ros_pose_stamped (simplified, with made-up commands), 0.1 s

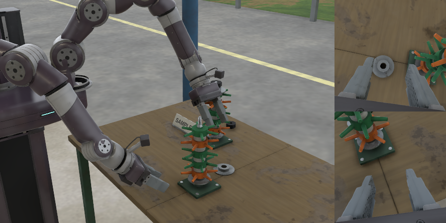R 429 277 87, 17 73 -66, 97 -22 0, 50. L 364 552 175, 60 2 -80, 4 -100 0, 52. Base. Camera 1242 -243 731, -76 52 -40, 57 82 -2
right_pose: {position: {x: 0.4289, y: 0.2774, z: 0.0874}, orientation: {x: -0.714, y: -0.567, z: -0.321, w: 0.258}}
right_gripper: {position: 0.0500}
left_pose: {position: {x: 0.3636, y: 0.5515, z: 0.1746}, orientation: {x: -0.948, y: -0.022, z: -0.319, w: 0.005}}
left_gripper: {position: 0.0519}
base: {forward: 0.0000, left: 0.0000, turn_left: 0.000}

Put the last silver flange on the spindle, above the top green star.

right_pose: {position: {x: 0.4292, y: 0.2781, z: 0.0869}, orientation: {x: -0.714, y: -0.567, z: -0.320, w: 0.258}}
left_pose: {position: {x: 0.3802, y: 0.5590, z: 0.1212}, orientation: {x: -0.926, y: -0.072, z: -0.369, w: 0.033}}
base: {forward: 0.0001, left: 0.0000, turn_left: 0.000}
